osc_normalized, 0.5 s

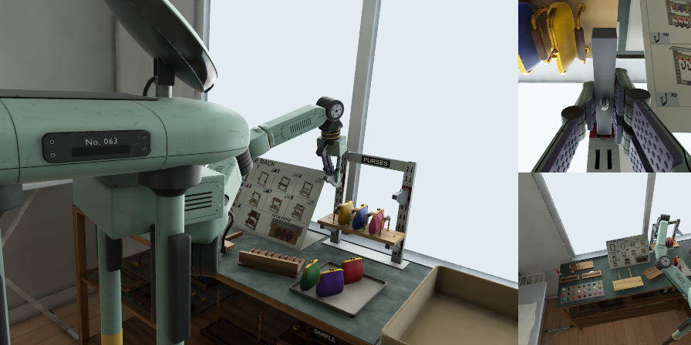R 887 195 1048, 31 7 -95, -21 98 0, 13. Base. Camera -165 -648 1354, 63 74 -23, 77 -64 6

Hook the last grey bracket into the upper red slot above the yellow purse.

[0.058, 0.012, -0.002, 0.000, 0.000, 0.000, 1.00, 0.000, 0.000, 0.000]
